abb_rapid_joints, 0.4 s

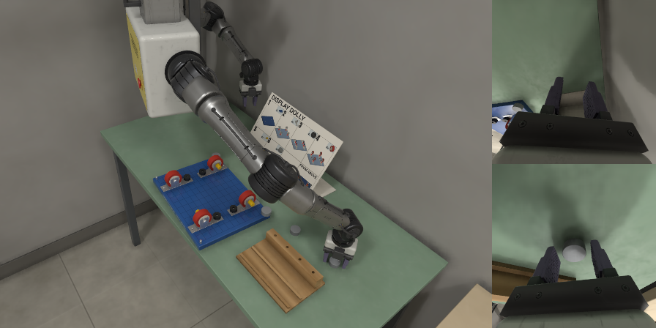R joints 44 68 -82 64 91 -51 -54, 405 -627 25, 0 0 -100, 74 -67 0, 53. L joints 80 46 -113 115 70 -66 -26, 420 210 149, 0 0 -100, 98 -17 0, 36. Torso joints 484. Base. Camera -208 -1216 1052, 31 71 -63, 93 -36 6
T_ROB_R: MoveAbsJ [43.6,68.4,-82.4,64.0,91.1,-50.6,-53.6], vmax, fine, tool0;
T_ROB_R: g_MoveTo 53.0;
T_ROB_L: MoveAbsJ [80.1,46.3,-113.0,115.1,69.6,-66.3,-25.5], vmax, fine, tool0;
T_ROB_L: g_MoveTo 36.0;
Set_torso [484.4];
Set_base [0.0,0.0,0.0];

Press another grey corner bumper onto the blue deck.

T_ROB_R: MoveAbsJ [43.0,67.5,-82.3,62.7,91.4,-50.1,-54.3], vmax, fine, tool0;
T_ROB_R: g_MoveTo 13.0;
